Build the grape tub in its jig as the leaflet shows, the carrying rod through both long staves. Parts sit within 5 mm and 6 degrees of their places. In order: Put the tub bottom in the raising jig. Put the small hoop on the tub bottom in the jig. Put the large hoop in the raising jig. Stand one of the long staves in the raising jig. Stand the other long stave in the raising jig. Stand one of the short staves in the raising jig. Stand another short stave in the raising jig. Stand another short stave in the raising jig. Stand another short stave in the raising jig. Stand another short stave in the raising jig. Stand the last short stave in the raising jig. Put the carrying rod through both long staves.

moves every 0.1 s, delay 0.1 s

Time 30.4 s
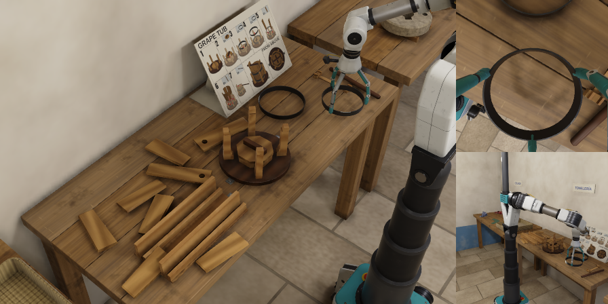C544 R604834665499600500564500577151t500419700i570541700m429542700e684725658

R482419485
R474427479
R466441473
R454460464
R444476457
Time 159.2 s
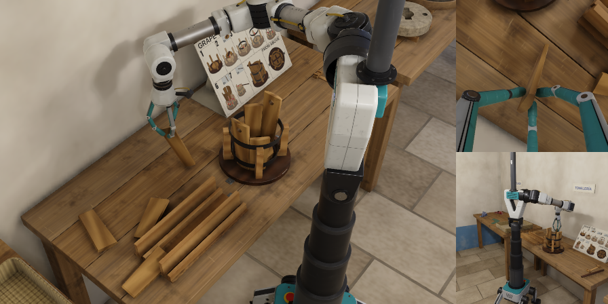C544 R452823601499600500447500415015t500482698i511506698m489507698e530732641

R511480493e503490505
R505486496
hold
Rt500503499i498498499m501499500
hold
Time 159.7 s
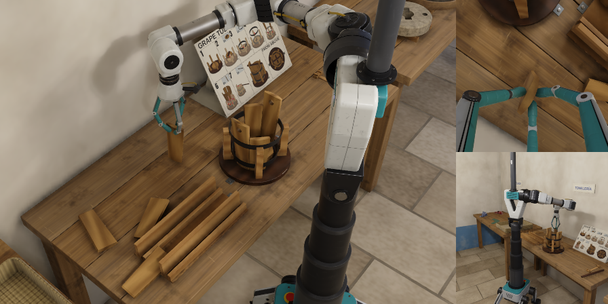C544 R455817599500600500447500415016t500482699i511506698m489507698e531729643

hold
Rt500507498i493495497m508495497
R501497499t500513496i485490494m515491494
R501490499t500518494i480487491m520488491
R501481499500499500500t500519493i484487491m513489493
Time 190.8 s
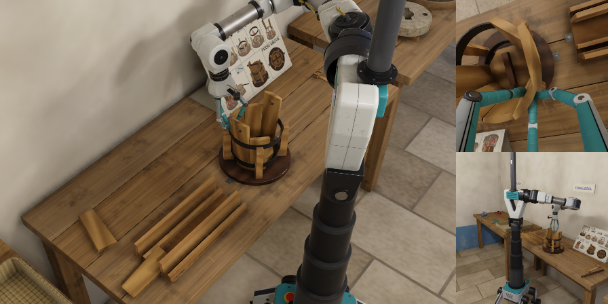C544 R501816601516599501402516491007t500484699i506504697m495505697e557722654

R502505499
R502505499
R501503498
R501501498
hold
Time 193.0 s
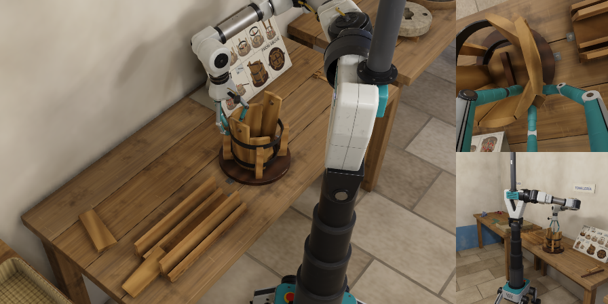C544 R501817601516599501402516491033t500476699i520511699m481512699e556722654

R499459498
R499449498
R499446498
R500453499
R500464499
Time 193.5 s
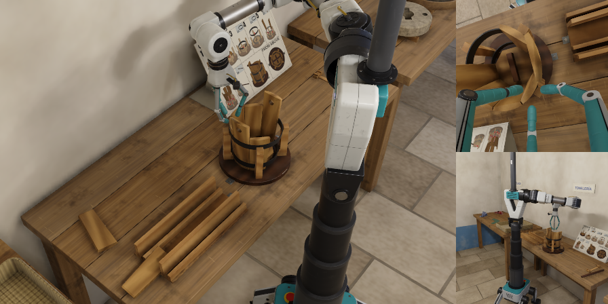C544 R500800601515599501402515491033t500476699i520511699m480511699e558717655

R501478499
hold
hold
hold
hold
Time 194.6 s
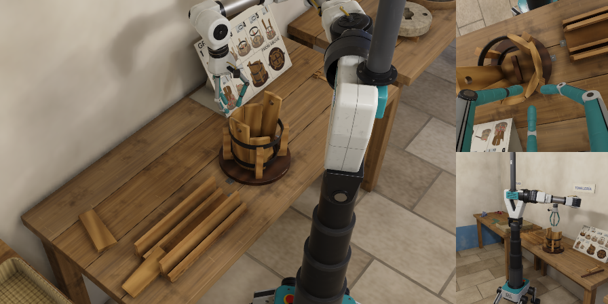C544 R501794597516599500401516494033t500476699i520511699m480511699e559716648

B505542477
B505548473
B506553469
B507558467
B507563465
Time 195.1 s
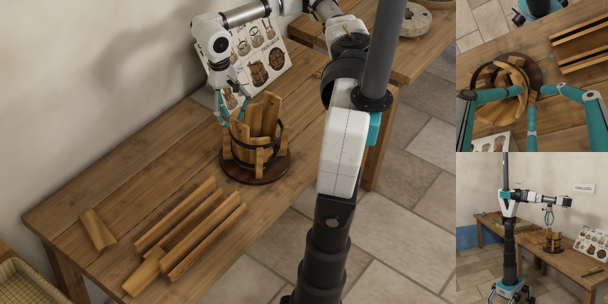C544 R502793580516599499401516503033t500476699i520511699m480511699e565716624

B508566463
B509569461
B509571460
B508572460
B509571460
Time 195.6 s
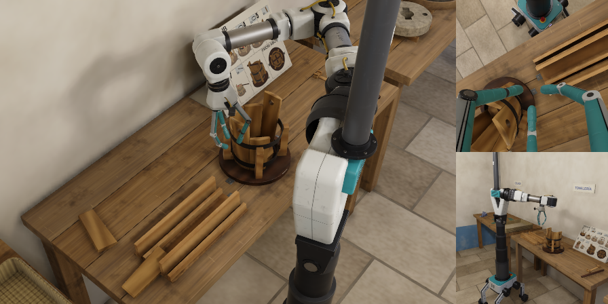C544 R500793552515599497403516518033t500476699i520511699m480511699e570716588

B509570460
B509568461
B508565464
B507561466
B506557468
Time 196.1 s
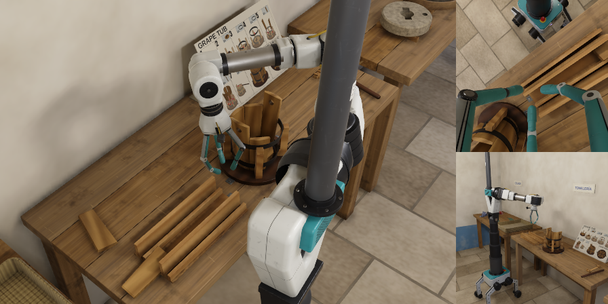C544 R495793528515599495407516532033t500476699i520511699m480511699e570716554

B506552471
B505546474
B504539478
B504531482
B503524487
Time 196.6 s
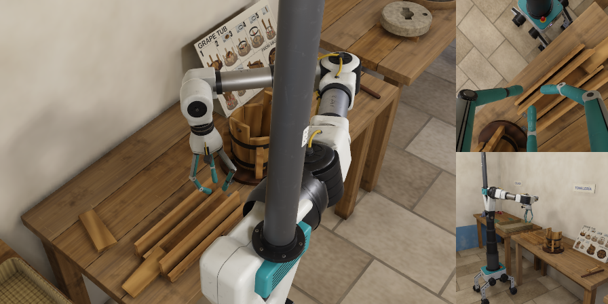C544 R489793513514599493410516540033t500476699i520511699m480511699e567716532

B502516491
B500508495
hold
hold
hold
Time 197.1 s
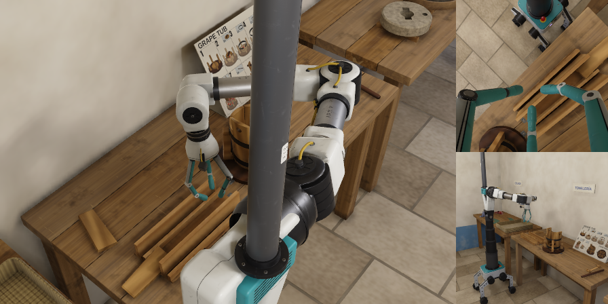C544 R489793511514599493411516542033t500476699i520511699m480511699e567716527

hold
hold
hold
hold
hold
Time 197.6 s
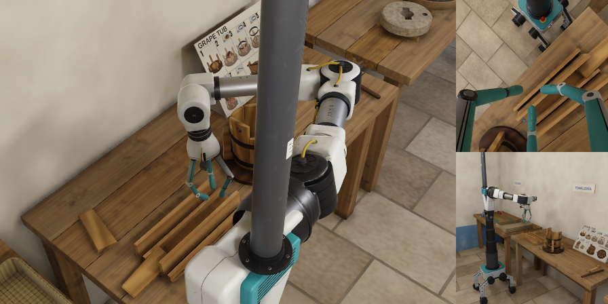C544 R489793510514599493411516542033t500476699i520511699m480511699e566716528

hold
R500499498500501500500i501501500m499501500
R496501499500506500500t500494500i506504500m494503500
R492504500501514500500t500488500i510506500m490506500
R483508501501528500500t500484500i513508500m487508500
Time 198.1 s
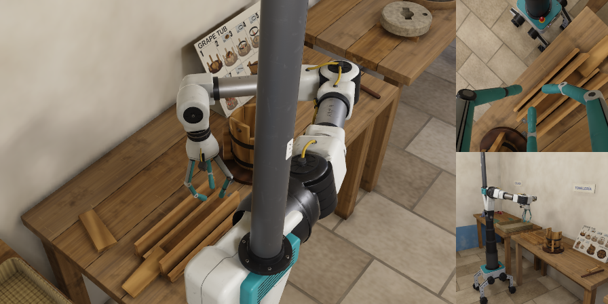C544 R487794510513599492415516550052t500467699i528516700m472516700e565716528

R476513502502541500500t500484500i514508500m486508500
R470517503502553501500t500484500i515509500m485508500
R466519503502559501500t500484500i515509500m485509500
R464520503502563501500t500489500i511506500m489506500
R463520502503564501500
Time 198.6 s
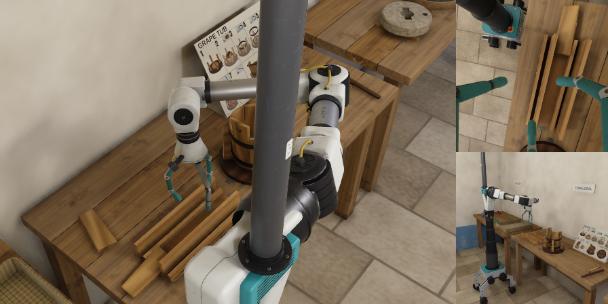C544 R475801512506599487464514592100t500443700i549528700m451528700e559721529

R463520502503565501500e485509502
R463520502503565501500
R463520502503565501500
R463521502502565501500
R462521501502565500500
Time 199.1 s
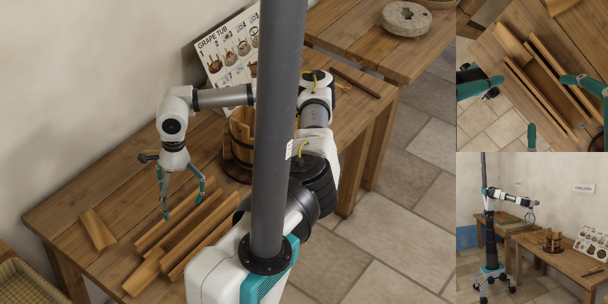C544 R459810514495599491551510585103t500442700i550529700m450529700e550726530

R462520501501566499500
R461520501501566499500
R461520501501566498500
R461520502501565498500
R461521502501565498500
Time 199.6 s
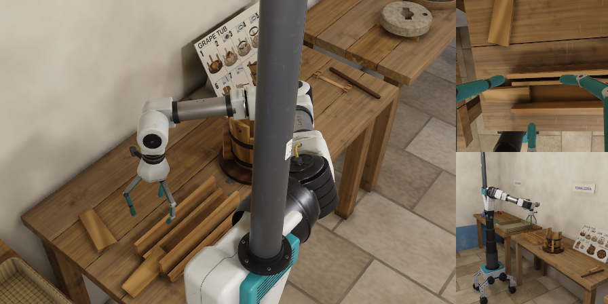C544 R443818515493600498599508511103t500442700i550529700m450529700e536733529

R461521502501565498500
R461521501501565499500
R461520501501565499500e457516487
R461520502500565499500
R460520502499565500500
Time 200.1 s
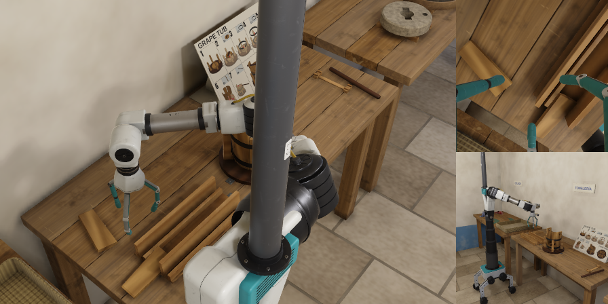C544 R428827517496600503569505428103t500442700i550529700m450529700e518741524

R461521503499565500500
R461520502499565500500
R461520503499565500500
R461520502499565501500
R462520503499565501500
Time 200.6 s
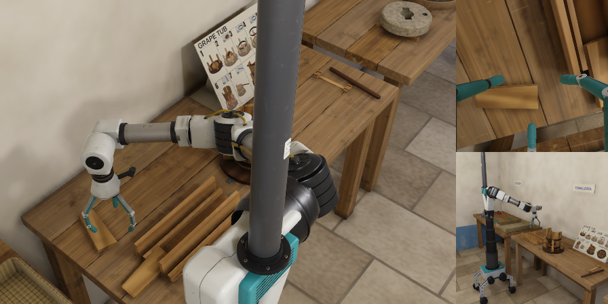C544 R411836519500600502485502401103t500442700i550529700m450529700e499747515

R464519503499562501500
R467518503499557501500
R474514501499546501500
R481510500500533501500
R489505500500519501500
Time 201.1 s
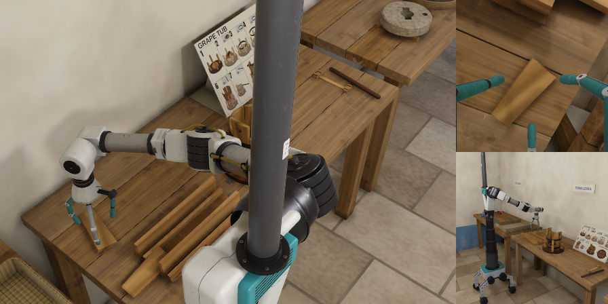C544 R399844520501600500422500438103t500442700i550529700m450529700e485750505

hold
hold
hold
hold
R501504498501500500500
R501511498
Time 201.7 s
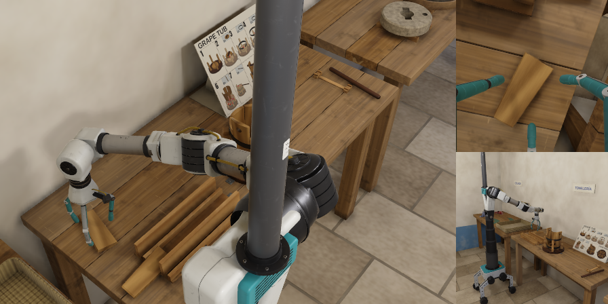C544 R397845521500600500417500444103t500442700i550529700m450529700e483750504

R500519498
R500524499
R500525499
R500522499
R500516498
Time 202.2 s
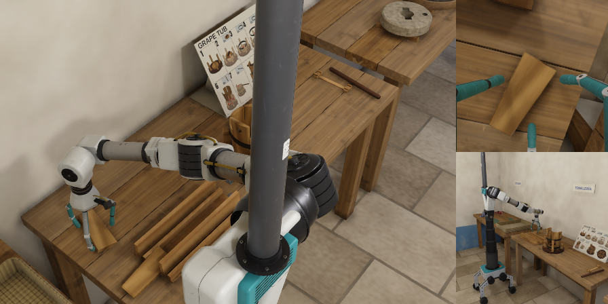C544 R397853521500600500417500444103t500442700i550529700m450529700e480752500

R501510499
hold
R501501499
hold
Rt500503500i497499500m502499500
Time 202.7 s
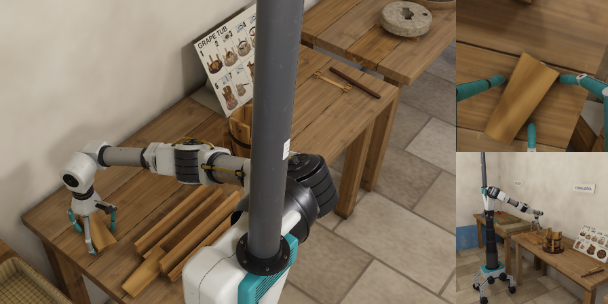C544 R397856521500600500417500444103t500442700i551529699m450529700e479753498

Rt500508500i492496500m507496500
Rt500512500i489494500m510494500
Rt500512500i489494500m511494500
Rt500498500i490494500m511494500
Ri490493500m501500500
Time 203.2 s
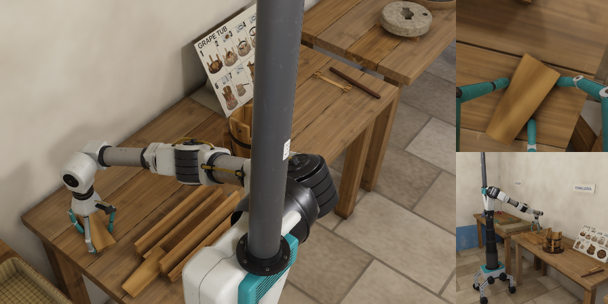C544 R397856520500600500417500444082t500452700i541525699m460523699e479753498

Ri490493500m498501500
Ri490494500
Rt500503500i497498500m505497500
Rt500511499i491494498m514492498
Rt500517498i484490496m522487496
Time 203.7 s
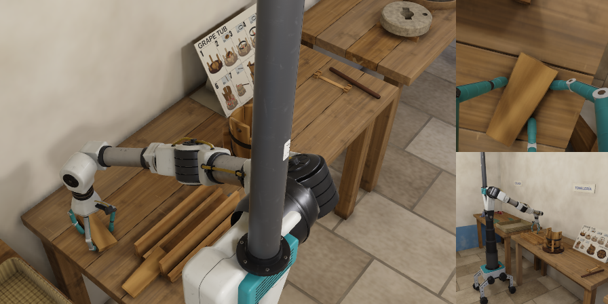C544 R397856520500600500417500444073t500450699i533520699m465521699e479753498

Rt500517498i482489496m519488496
Rt500520497i483489496m517489496
Rt500517498i486492498m513492498
Rt500513499i491494499
Rt500507499i495497499m505497499
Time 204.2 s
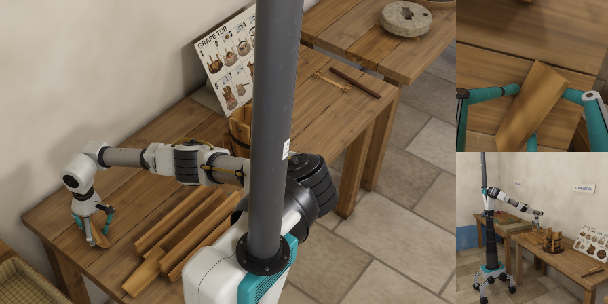C544 R397857521500600500417500444016t500476696i508505694m491505694e479753498

Rt500512498i490494498m510494498
Rt500511498i490494498m510494498
Rt500510499i491494498m509495498
Ri492495498m508496498
Rt500505500i496497500m504498500
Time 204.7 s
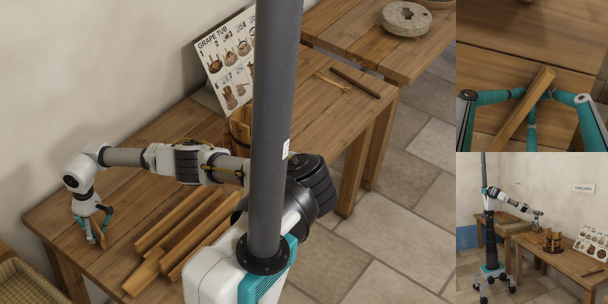C544 R397857521500600500417500444005t500483697i504503695m495503695e479753498

Rt500502500i499499500m501500501
Rt500500501i502500501m499501501
R501497498i501500500
R501494498t500500499i499499499m501499499
R501489498t500500499i500500499m500499499
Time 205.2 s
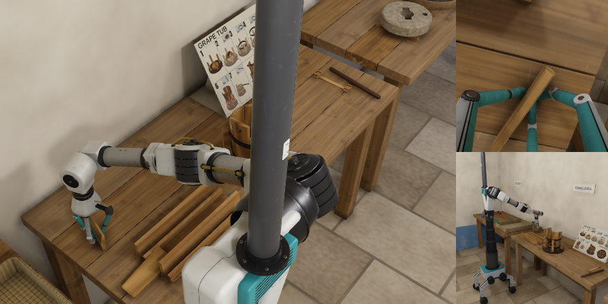C544 R397856521500600500417500444008t500482698i505504697m494504697e479753498

R502484497t500499499m499500499
R502481496t500498500i502501500m498501500
R502483496t500498500i503501500m498501500
R502487496t500491501i513507502m489506502
R503492494t500489502i517508503m488507503
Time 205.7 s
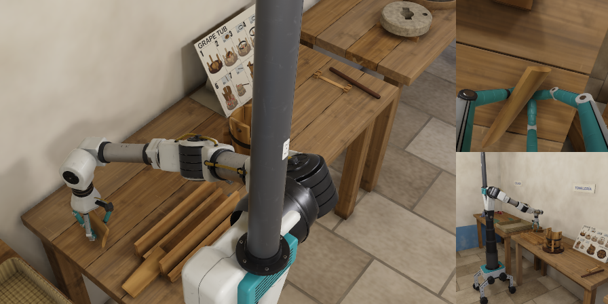C544 R398851520500600501417500444015t500479698i508506696m491505696e482752502

R507496490m489506502
R510498485t500498501i505502501
R511499484
R509499485m499501501
R507499489m499501501
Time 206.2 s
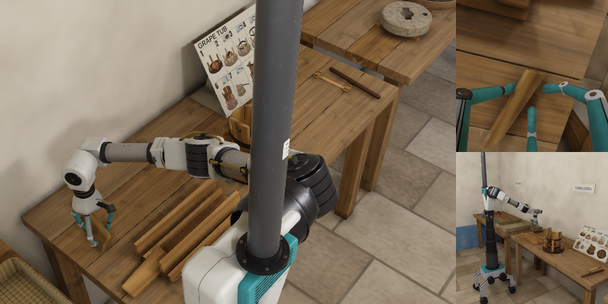C544 R401850516500600501417500444042t500469700i523513699m478512699e487753504

hold
hold
hold
hold
R499501495500501500500t500503500i498499500m502499500
R497503491500502500500t500505500
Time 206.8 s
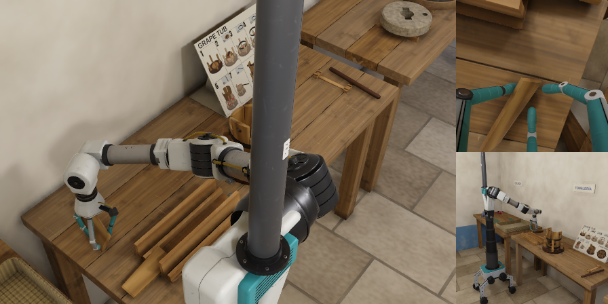C544 R402850514500600500417500444042t500469700i522513699m477513700e488754505

R496504487500503500500t500505500m502499500
R496504486500503500500t500502499i498499499m503498499
R497503489t500506498i491495498m509495497
Rt500511497i486492496m514492495
Rt500500501i503501501m497502501
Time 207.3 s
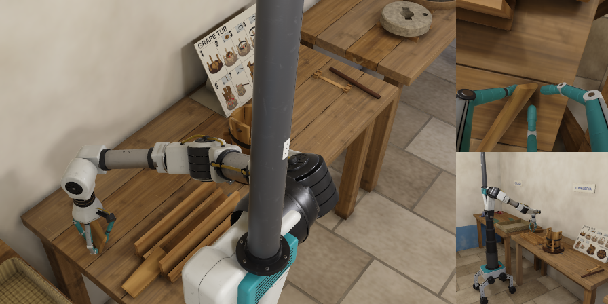C544 R400852510500600500415500447020t500480698i513508697m488507697e487755503

Rt500498501i502500501m498501502
Rt500503499i496497499m504498499
Rt500513496i484491495m516490495
R500498499t500512497i486492495m514492495
Rt500511497i491492497m509494497
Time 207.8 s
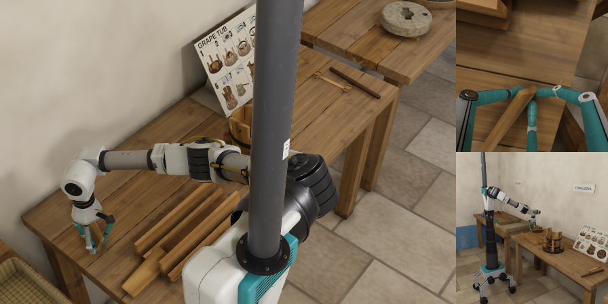C544 R400852510500600500415500447009t500482698i505506696m495505696e487755503

Rt500512497i495492498m507493497
Rt500512497m506492497
Ri495491497m506491497
hold
hold
R500496500t500508498i499492499m502492498
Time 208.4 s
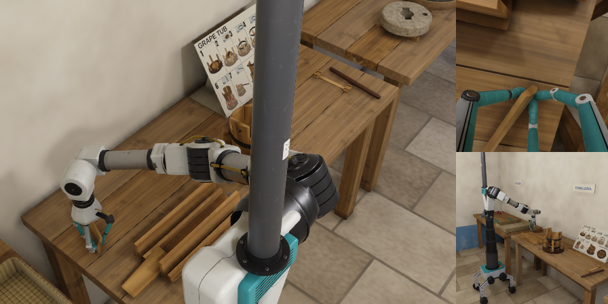C544 R400852510500600500415500447009t500483698i505506696m495505696e487755503

R500492500t500506499i502494500m499494500
R498484502t500505499i504496501m497495501
R497477504t500505499i505497501m495497501
R494469508t500504499i505498501
R492464512i504499501m497499500
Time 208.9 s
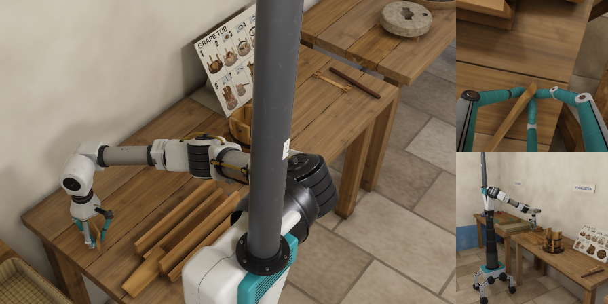C544 R399845512500600500415500447013t500481699i510505698m491504698e487753505

R488459518t500503499
R485457523i502499500
R482459529i501499500m500499500
R479462533
R477466536
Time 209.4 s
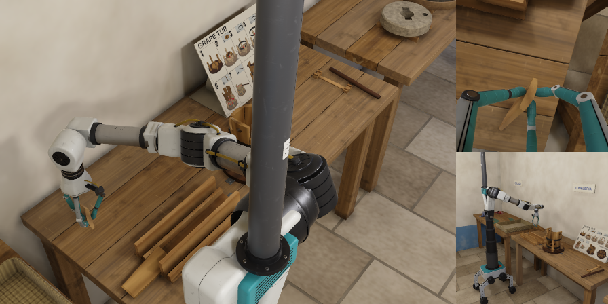C544 R393830522500600500415500447016t500482698i511506698m489505698e480743506

R477470535t500502500i499500500
R481473529m501498499
R487475521t500503500m502498499
R493478512
R498482505i499499500
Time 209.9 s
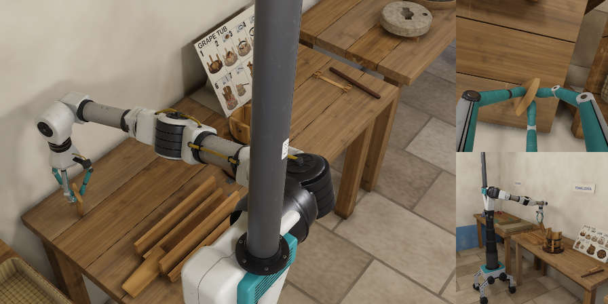C544 R385819534500600499415500447015t500482699i511507699m490505698e468731499

R500488501
hold
hold
hold
hold
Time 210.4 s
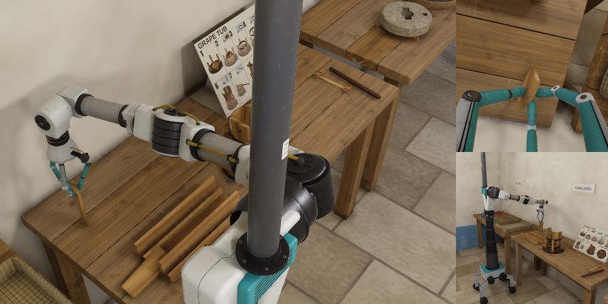C544 R385817534500600500415500447015t500482699i510507699m490505698e467729500

hold
hold
R503498497
hold
hold
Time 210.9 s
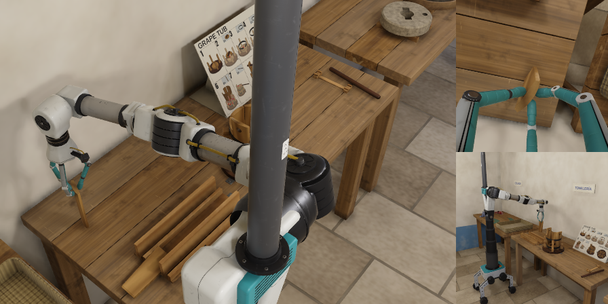C544 R386817534500600500415500447014t500482699i510507699m490505698e468730500

hold
Ri498498499m502499500
hold
hold
Rt500508498i493495497m507495497
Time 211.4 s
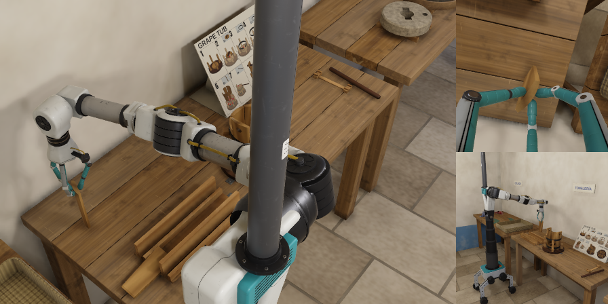C544 R386817534500600500415500447014t500482699i510506698m491506698e468730501

R501497497t500514495i485491493m515490493
R501490497t500519493i480488491m520486490
R502480498t500519493i485488493m516486492
R504461500500497500500t500519493
R508445501500493500500m516485491
